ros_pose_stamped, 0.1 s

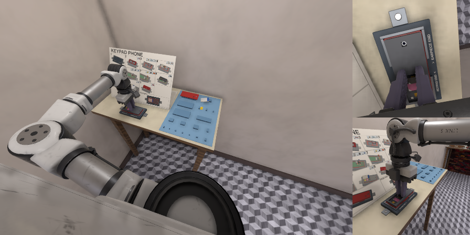R 649 403 35, 0 0 -100, -100 8 0, 15. Camera 244 20 530, 62 17 -77, 27 -96 0
pose: {position: {x: 0.6494, y: 0.4030, z: 0.0348}, orientation: {x: -0.678, y: 0.735, z: 0.002, w: 0.002}}
gripper: {position: 0.0146}

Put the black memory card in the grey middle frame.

pose: {position: {x: 0.6493, y: 0.4030, z: 0.0388}, orientation: {x: -0.678, y: 0.735, z: 0.002, w: 0.003}}
gripper: {position: 0.0186}
